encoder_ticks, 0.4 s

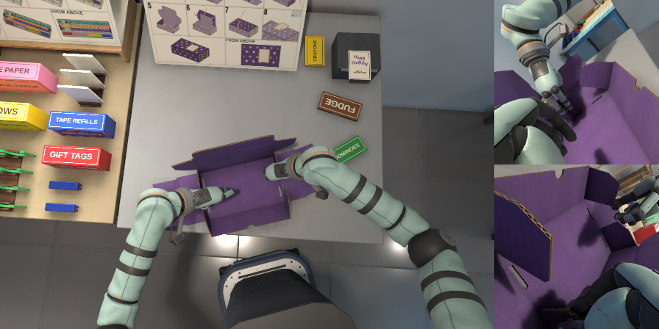R joints 35 28 -38 87 73 -74 -32, 490 -99 814, 27 -15 -95, 8 99 -13, 0, tips 12 32 104, 17 41 105, 5 42 104. L joints 29 26 -30 87 96 -76 -32, 446 65 839, -1 -23 -97, -18 96 -23, 18, tips 14 -18 91, 14 -61 91, 5 -37 62. Torso joints 304. Base. Camera 350 17 1745, 18 -4 -98, -24 -97 0
2444,2365,1616,3032,2881,1205,1681,0,12,32,104,17,41,105,5,42,104,2381,2344,1712,3033,3145,1188,1686,18,14,-18,91,14,-61,91,5,-37,62,304,0,0,2048

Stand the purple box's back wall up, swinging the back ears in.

2444,2364,1615,3027,2882,1206,1679,0,19,58,91,16,24,96,4,36,101,2285,2384,1833,2996,3366,1147,1515,18,14,-18,91,14,-61,92,5,-37,61,303,0,0,2048
